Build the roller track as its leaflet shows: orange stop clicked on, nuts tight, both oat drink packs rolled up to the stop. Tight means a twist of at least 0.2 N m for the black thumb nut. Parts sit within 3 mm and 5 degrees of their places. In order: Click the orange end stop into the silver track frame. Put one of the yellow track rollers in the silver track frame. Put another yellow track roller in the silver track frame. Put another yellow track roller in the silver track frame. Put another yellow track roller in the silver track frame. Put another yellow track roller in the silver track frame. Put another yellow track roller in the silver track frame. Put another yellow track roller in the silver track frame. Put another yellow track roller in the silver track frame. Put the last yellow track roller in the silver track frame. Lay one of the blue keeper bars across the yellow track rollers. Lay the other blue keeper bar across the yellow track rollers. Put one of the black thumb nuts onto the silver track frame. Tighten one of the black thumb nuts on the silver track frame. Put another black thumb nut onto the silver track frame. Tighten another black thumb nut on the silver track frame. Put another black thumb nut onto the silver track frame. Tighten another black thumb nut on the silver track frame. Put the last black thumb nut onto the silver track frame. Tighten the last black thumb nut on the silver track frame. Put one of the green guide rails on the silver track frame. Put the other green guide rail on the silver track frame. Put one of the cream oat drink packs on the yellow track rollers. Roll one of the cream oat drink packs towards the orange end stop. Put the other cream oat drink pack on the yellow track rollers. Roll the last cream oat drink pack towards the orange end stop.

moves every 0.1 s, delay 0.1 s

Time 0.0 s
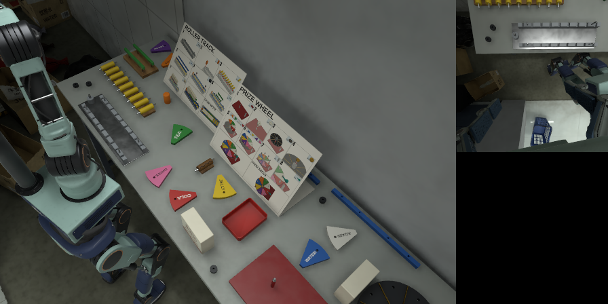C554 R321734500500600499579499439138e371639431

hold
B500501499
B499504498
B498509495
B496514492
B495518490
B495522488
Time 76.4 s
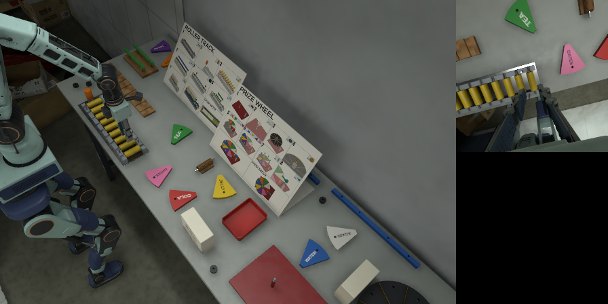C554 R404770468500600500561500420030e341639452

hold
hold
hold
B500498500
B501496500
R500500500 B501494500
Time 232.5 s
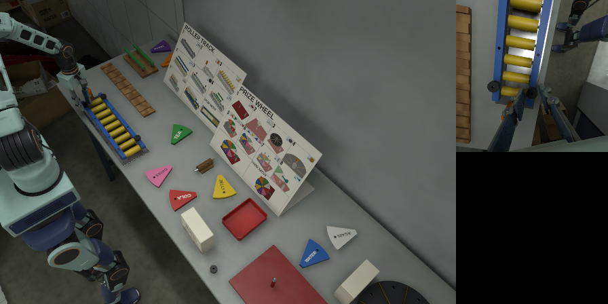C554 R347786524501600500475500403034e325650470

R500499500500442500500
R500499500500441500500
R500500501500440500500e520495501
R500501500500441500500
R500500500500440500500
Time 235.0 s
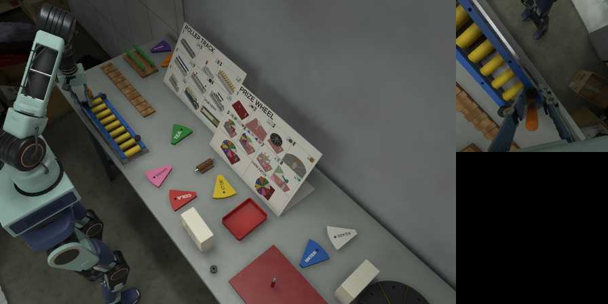C554 R347786524500600500405500469026e379653470

R500500500500548500500
R500500500500559500500
R500500500500560500490
R500500500501559500500
R500500500501560500500
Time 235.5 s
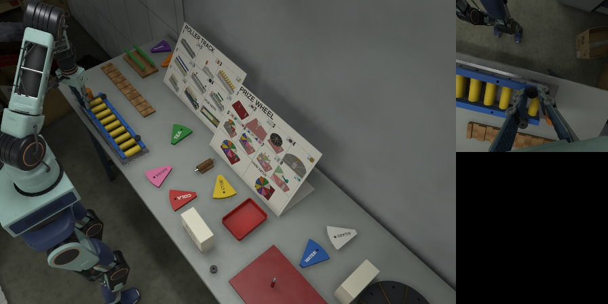C554 R347786524500600500418500557025e369649471

R500500500501560500500e475493500
R500500500501560500500
R500500500501560500500
R500501500501559500500
R500501500501559500500
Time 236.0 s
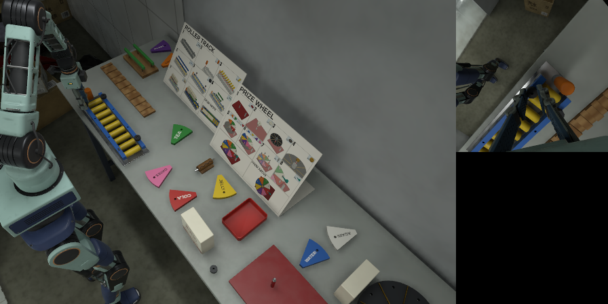C554 R347786524500600499515501599025e357646471

R500501500501560500500
R500501500501559500500e475498499
R500501500501559500500
R500500500500560500500
R500500500500560500500
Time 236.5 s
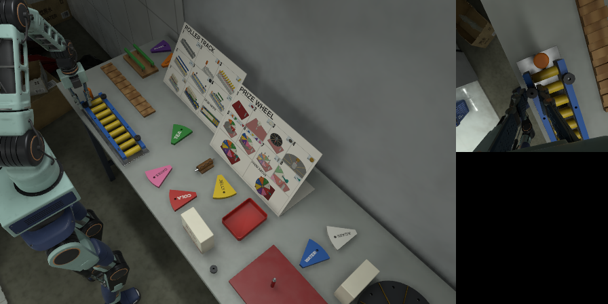C554 R347786524500600500595500530025e345646470

R500500500500559500500
R500500500500558500500
R500500500500559500500
R500500500500559501500
R500500500500559501500e477506499
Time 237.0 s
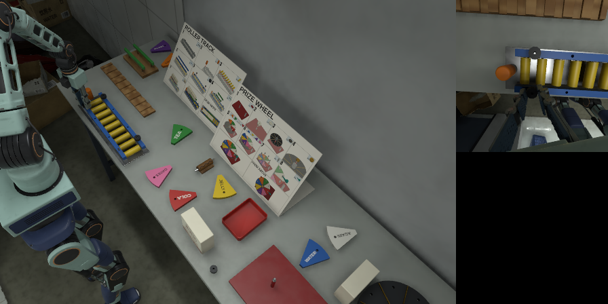C554 R347786524500600500570500428025e334647470

R500500500500560501500
R500500500500559500500
R500500500500558500500
R500500500500558500500
R500501500499559500500
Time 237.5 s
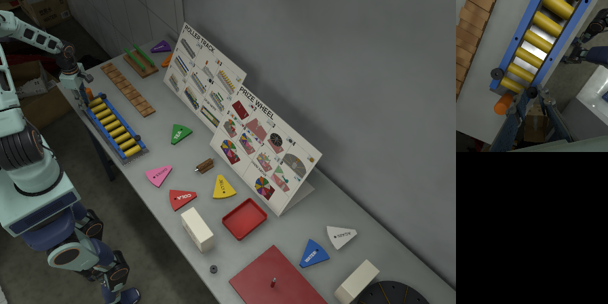C554 R347786524500600500466500406025e322651469

R500500500499560500500
R500500500499558500500e476513499
R500500500499559501500
R500500500499556501500
R500500500499534501500
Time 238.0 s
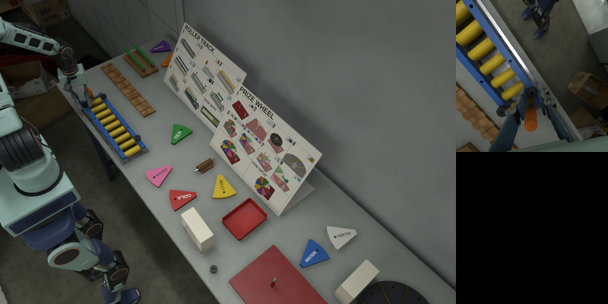C554 R347786524500600501401500488025e310657469

hold
R500500500500502500500
hold
hold
R500500500500498500510
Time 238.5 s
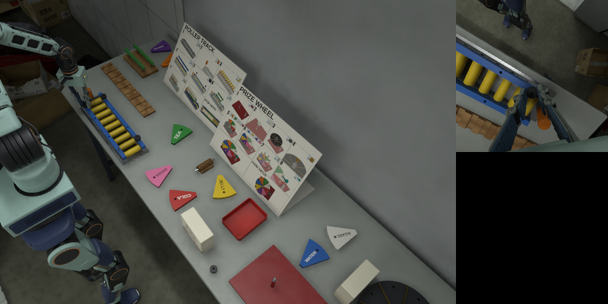C554 R347786524500600500400500509025e309658469

R500500500500492500509
R500500500500472500500
R500501500500452500500e515491502
R501500500500444500500
R501500500500442500500
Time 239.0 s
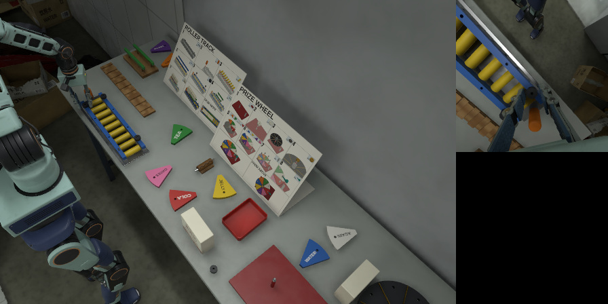C554 R347786524500600500409500459034e315654470

R500500500500442500500
R500500500500442500500
R500499500501441500500e521491500
R500499500500440500500
R500500500500441500500
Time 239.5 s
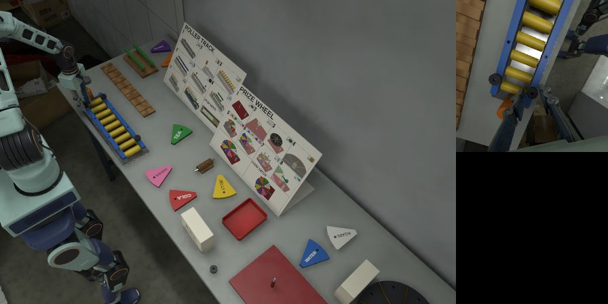C554 R347786524500600500495500400034e327649470

R500500501500443500500
R500500500500443500500
R500500500500441500500
R500500500500442500500
R500500501500441500500
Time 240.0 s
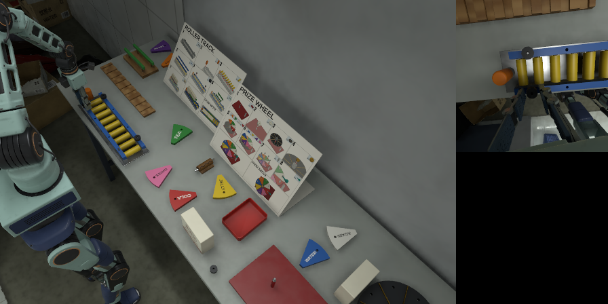C554 R347787524500600500586500450034e339646470

R500500500500441500500
R500500500500442500500e517499501
R499500500500441500500
R499500500500442499500
R500500500500442499500
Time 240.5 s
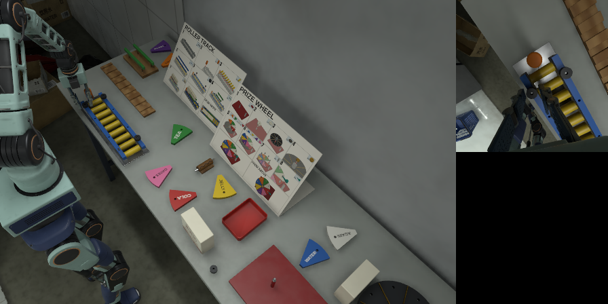C554 R347786524500600500584500555034e349646471

R500500499500441500500
R500500499499441500500
R500500499499442500500
R500500500500441500500
R500500500500442500500
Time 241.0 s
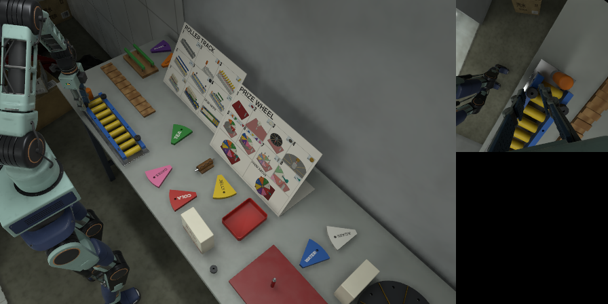C554 R346786524500600500490500599034e362647471

R500500499500441500500
R500500499500441500500
R501500499500442500500e519506500
R501500500500442499500
R500501500500440499500
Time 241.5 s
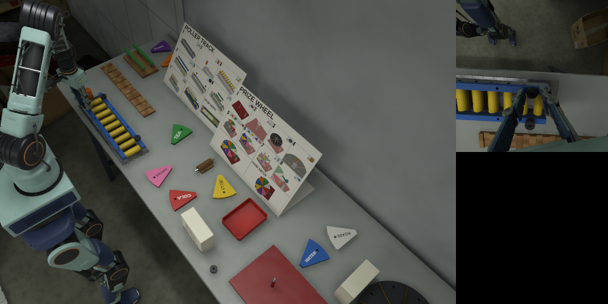C554 R347786524500600500406500535034e373650471

R500501500499446500483
R500500500499468500500
R500500500500496500500
R500500500500524500500
R500500500500546501500
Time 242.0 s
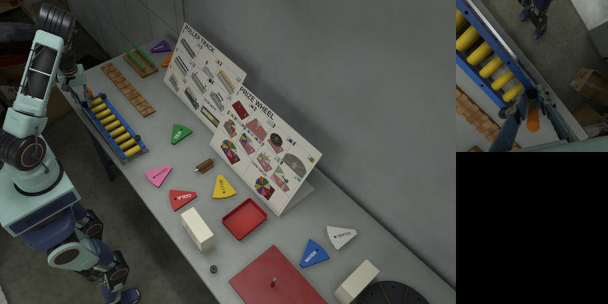C554 R347786524500600500402500481024e377652471

R500500500501556500500
R500500500501557500490
R500500500501557500500
R500500500501556500500e476492499
R500500500501556500500
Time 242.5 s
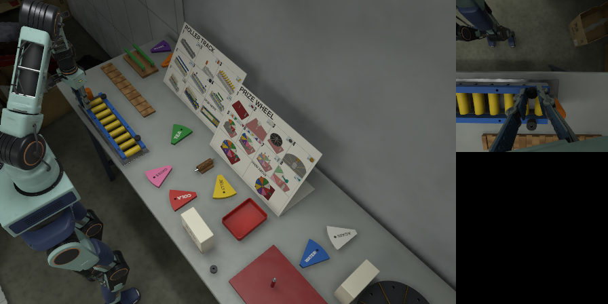C554 R346786524500600500434500575023e366648471

R500500500501556500500
R500500500501556500500
R500500500501557500500
R500500500501556500500
R500500500501557500500e476497499
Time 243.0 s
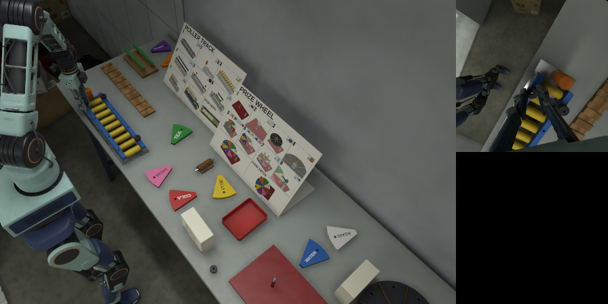C554 R347787524500600499533501594023e355646471

R501500500501557500500
R501500500500556500500
R501500500500556500500
R500500500500557500500
R500500500500556500500
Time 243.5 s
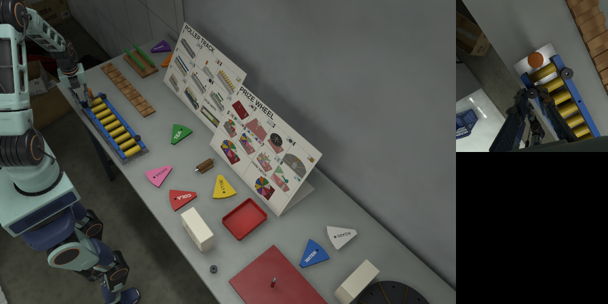C554 R347787524500600500599500516023e344646471

R500500500500556500500
R500500500500557500500
R500500500500556500500e476504499
R500500500500557500500
R500500500500557500500
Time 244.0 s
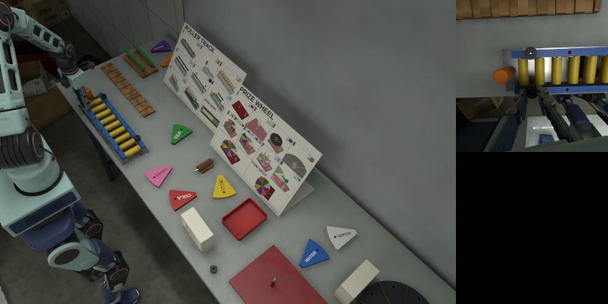C554 R347787524500600500562500422023e332648470

R500500500500556500500
R500500500500557501500
R500500500500556501500
R500500500499557501500
R499500500499557500500e476511499
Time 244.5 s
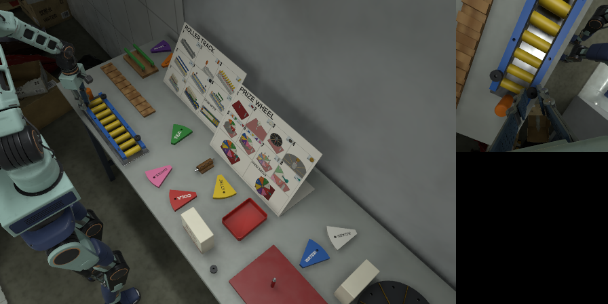C554 R347787524500600500463500407023e322651470

R499500500499553500500
R499500500500534500500
R500500500500514500500
hold
hold
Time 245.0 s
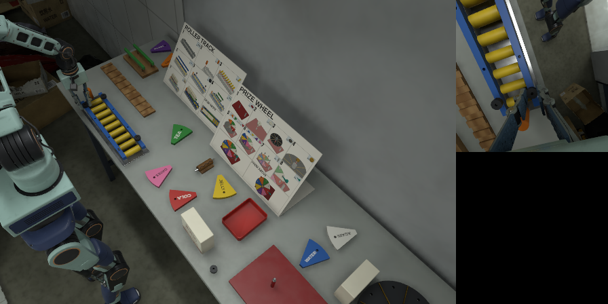C554 R347787524500600500417500445023e316654469

R500500500500502500511
hold
R500500500
hold
hold
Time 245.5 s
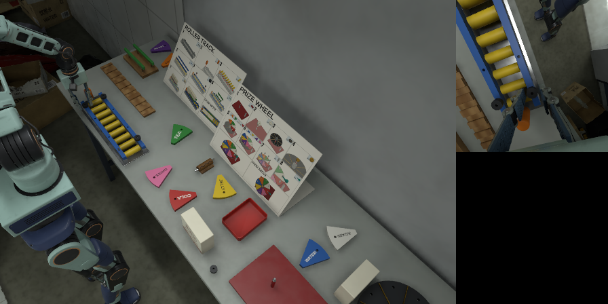C554 R347786524500600500416500446034e316654469

hold
R501490498500499500500
R504480494500497500500
R513482483500492500500
R523491472500487500500
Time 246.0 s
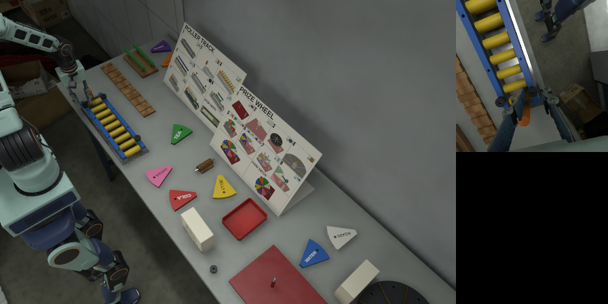C554 R350781521500600501419501441034e318648466

R533496461500482500500e525478488
R539497453500478500500e531477487
R541497449499476500500
R542497448499475500500
R541497449500475500500
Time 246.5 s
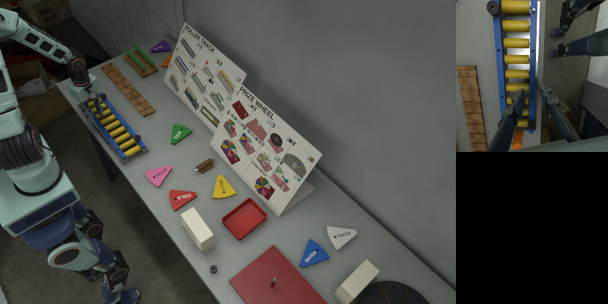C554 R370779496500600501449501414034e336636458

R542496449500475499500
R543496448499475499500
R542497448499475499500
R541497450499476499500
R542497449499476499500
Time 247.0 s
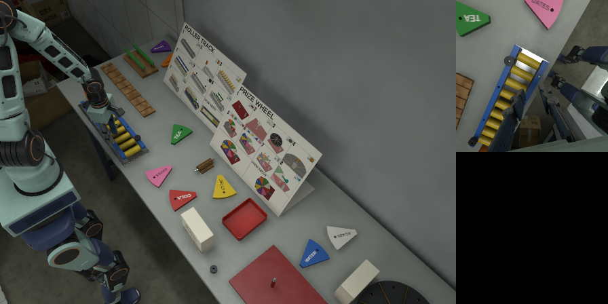C554 R392776467500600501492501400034e358628445

R543497449499475499500
R544497448499475499500
R543497449499475499500
R542497450499476499500
R543497450499476499500
